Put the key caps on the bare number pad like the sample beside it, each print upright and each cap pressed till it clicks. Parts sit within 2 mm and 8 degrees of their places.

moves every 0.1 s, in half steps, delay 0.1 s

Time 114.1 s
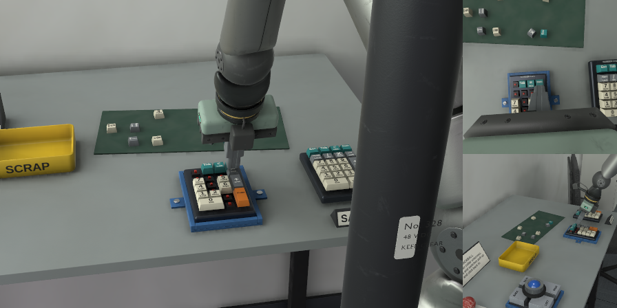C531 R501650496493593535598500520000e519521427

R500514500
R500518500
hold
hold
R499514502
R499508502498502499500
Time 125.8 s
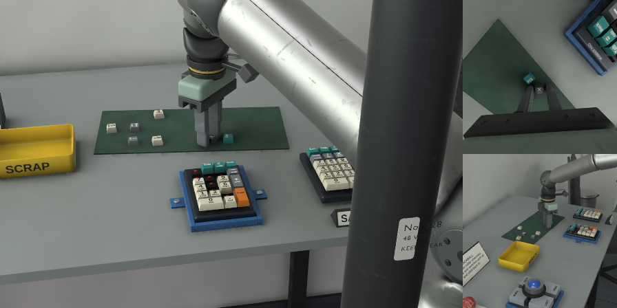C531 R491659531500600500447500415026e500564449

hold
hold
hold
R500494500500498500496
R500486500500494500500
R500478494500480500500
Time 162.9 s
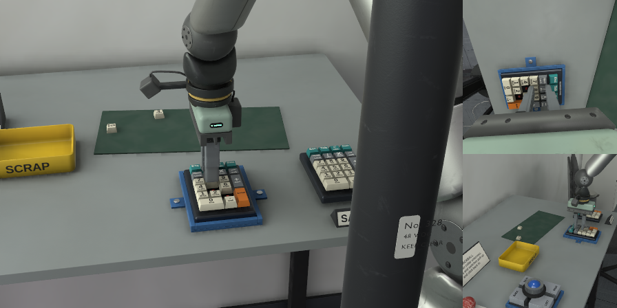C531 R492651490499600500481500598022e524526437

R501502496
hold
hold
hold
hold
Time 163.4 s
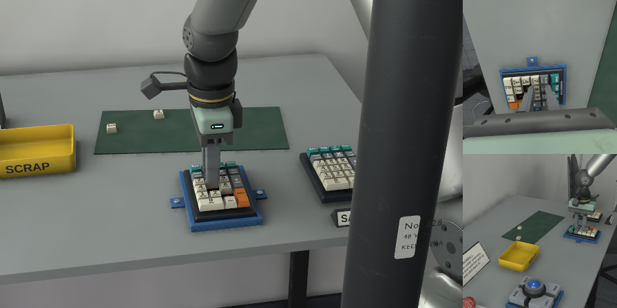C531 R492651490499600500481500598022e524526437

hold
R498498499
R499496502
R496494511
R495496519500500500478
R496500516
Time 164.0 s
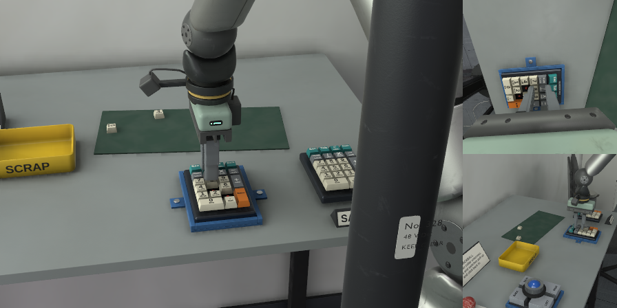C531 R492650490499600499481500598022e524526437

hold
R499502502
R499504502
R500508500
R500510500
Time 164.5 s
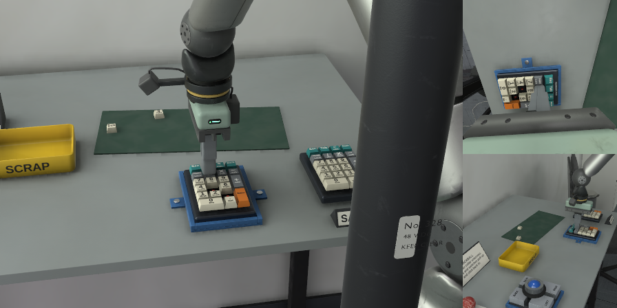C531 R492651493499600499481500598000e524527438

R498514499
R498518499
R499518497
hold
hold
R499514497500502500500
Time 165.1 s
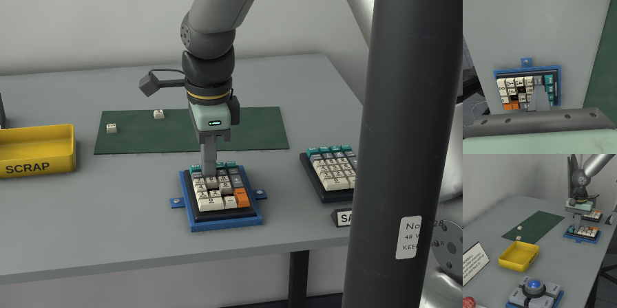C531 R492652493499600500481500598000e524528439

R498510499500504500500
R496504505499512502500
R492496514499522502526
R484488537504536501500
R478484556507548503500
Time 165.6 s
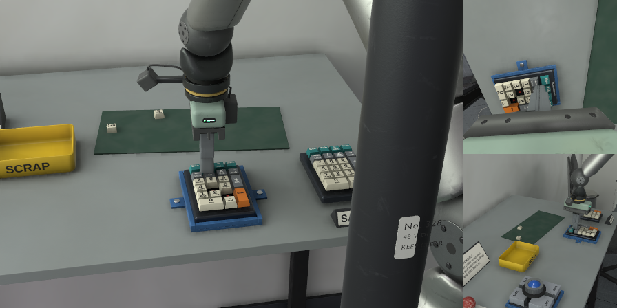C531 R491651494499600500491500600000e523528439

R470486578509556505500
R460490596510564506500
R455494609512570509500
R452498617511574511500
R454500619512572513500
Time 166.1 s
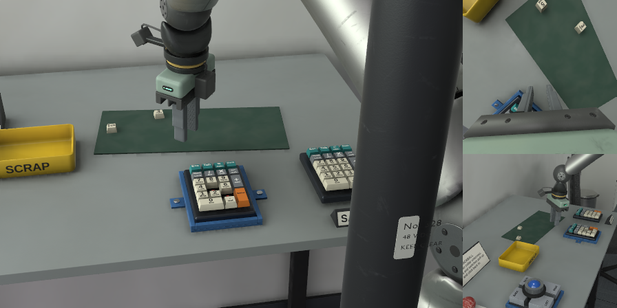C531 R480648520496599511552493585026e514538443

R452502617512570513500
R456502607511564515500
R462506597509558514500
R472516577508548514500
R478528556506536511500
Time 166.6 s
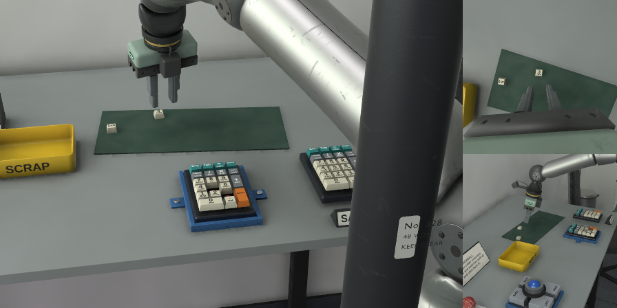C531 R469649549494597523592496539026e507565455

R487526534503522508500
R494520515502512505500
R500512506
hold
hold
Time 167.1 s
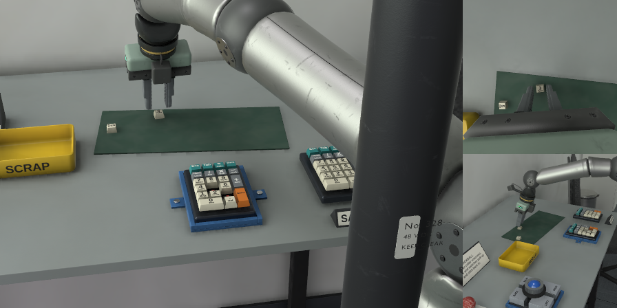C531 R466654555493596526597500524026e508581460

hold
R500512500
R500524500
R500524500
R500514500
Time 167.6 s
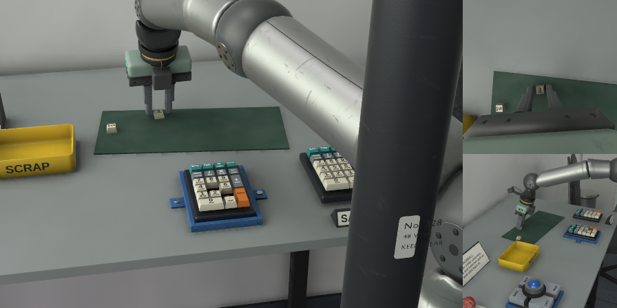C531 R466657555493596526597500525026e508582460

hold
hold
R500502500500500500488
hold
hold
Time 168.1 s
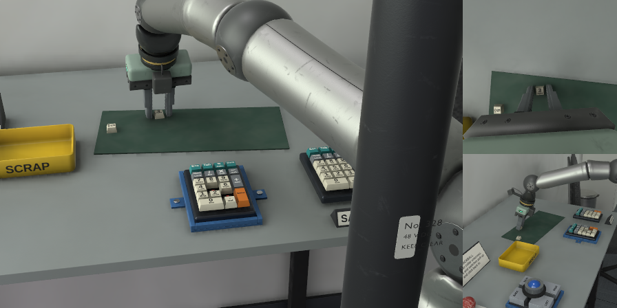C531 R466659555493596526597500525026e508583460

hold
hold
R500500500
R500500500500500500496
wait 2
R500494500
R501486498
R504476489
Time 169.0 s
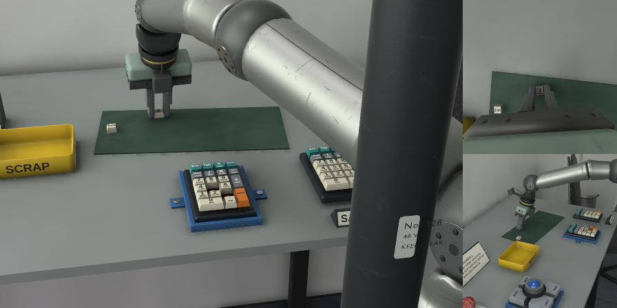C531 R466658555493596526597500525017e508583460

R511470476500502500500
R520466454e480400458
R529466432500502500500
R539470410
R548480392499502497500
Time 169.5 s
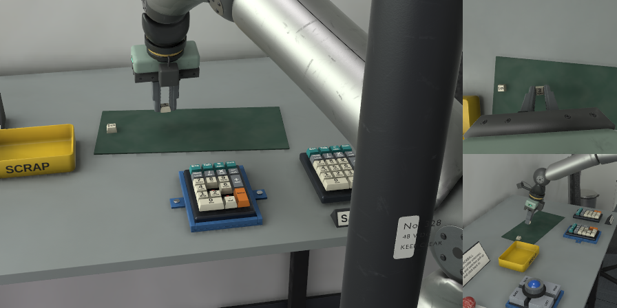C531 R471649543493596527597501523017e505561451

R553492379499504497500
R556498372498504499500
R560502369
R558502368498502499500
R553504375498504499500
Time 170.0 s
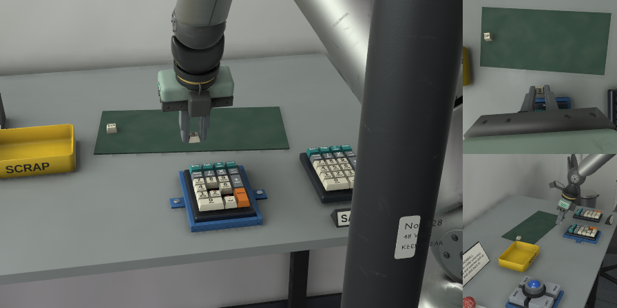C531 R486647509493596527598501521017e509531432

R549504386
R542506403
R535506421499502497500
R523506447
R515506467
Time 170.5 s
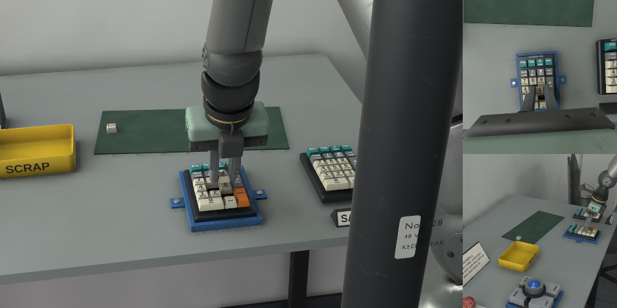C531 R497648484494596527598501519017e516518418

R508510486
R501512496
R500512500
R500508500
hold
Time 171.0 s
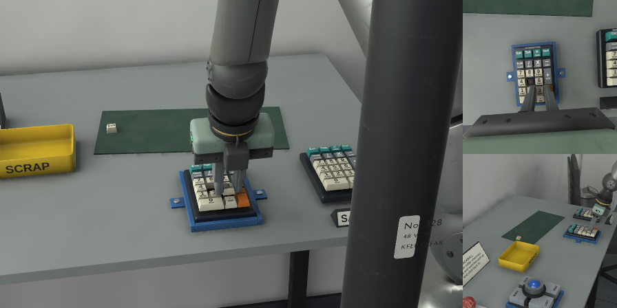C531 R499650480495596527598500519017e516517418

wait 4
R500500500500500500510
R500500500500500500505
hold
hold
hold
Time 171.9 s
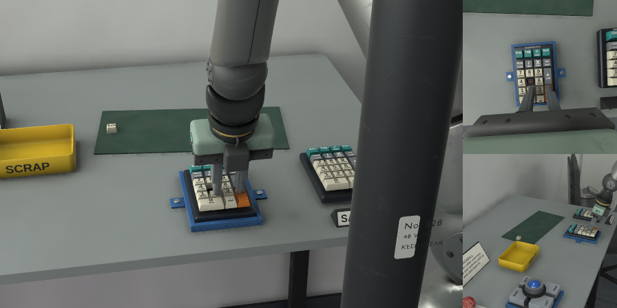C531 R499651480495596527598500519022e516518418

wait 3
R500496506
R498492512500500500478
R498494510
hold
R500502500
R500506500
